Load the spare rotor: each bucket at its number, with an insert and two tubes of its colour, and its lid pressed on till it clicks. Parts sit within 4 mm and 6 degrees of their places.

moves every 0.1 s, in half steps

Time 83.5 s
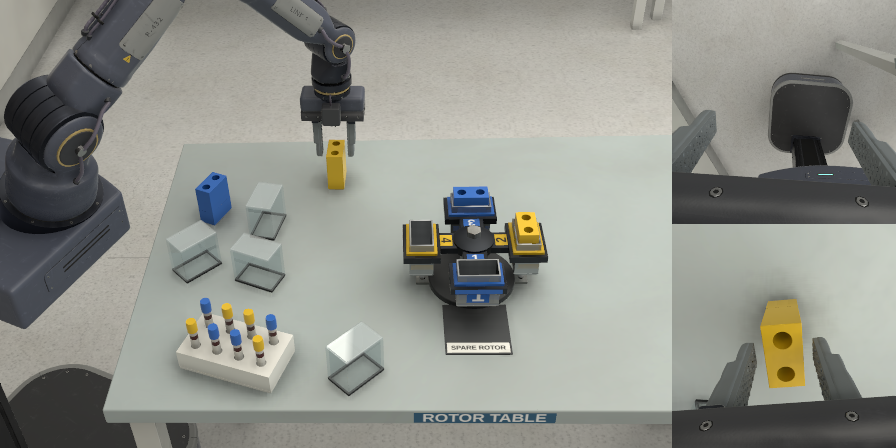C540 R488737586499600500600501491046e445621554 L344666651500600500589500455110e288595597

hold
hold
hold
hold
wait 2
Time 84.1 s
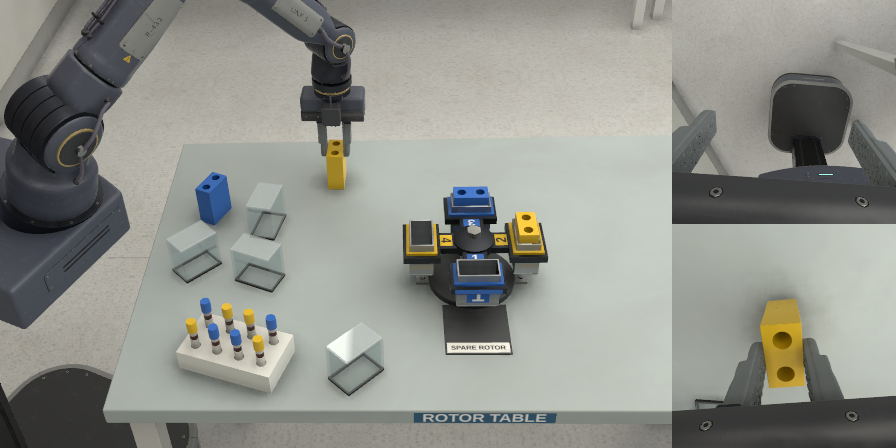C540 R488737586499600500600501491030e445621554 L344666651500600500589500455110e288595597

R498484498
R501472494
R510466477500500498500
R518466458
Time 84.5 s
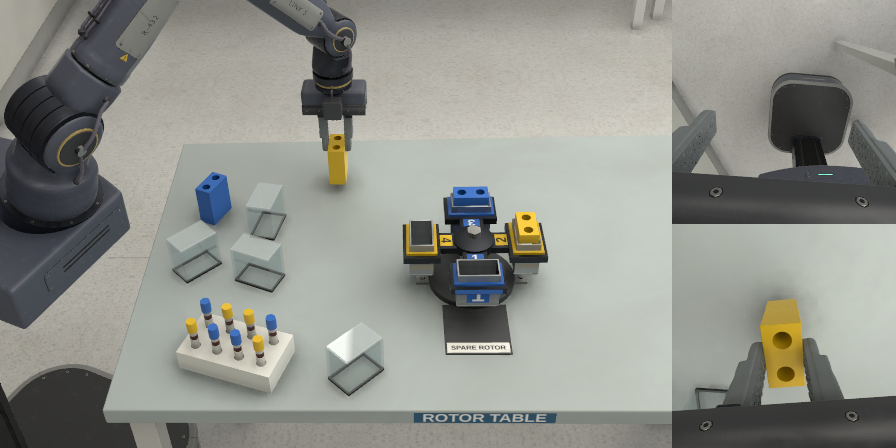C540 R490732583500600500600500491030e444619552 L344666651500600500589500455110e288595597

R528460437
R536454425500498500500
R539450417
R541450413
